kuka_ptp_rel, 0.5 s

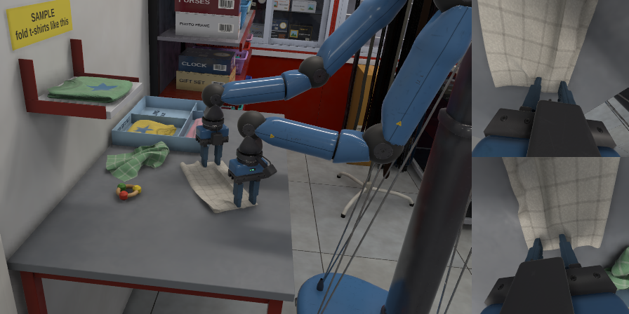R joints -15 33 49 0 -82 -105, 601 -73 834, 0 0 -100, 87 50 0, 36. L joints -10 7 88 0 -95 -50, 475 145 835, 0 0 -100, -87 -50 0, 36. Torso joints 756. Base. Camera 457 1141 1443, 5 -90 -43, -99 -8 7

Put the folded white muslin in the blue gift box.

R: PTP_REL {A1 0.41, A2 -3.68, A3 9.64, A4 0.73, A5 -3.46, A6 -0.49}
R: GRIP(38.8)
L: PTP_REL {A1 -1.10, A2 -1.42, A3 4.95, A4 -1.66, A5 -1.68, A6 0.86}
L: GRIP(39.0)
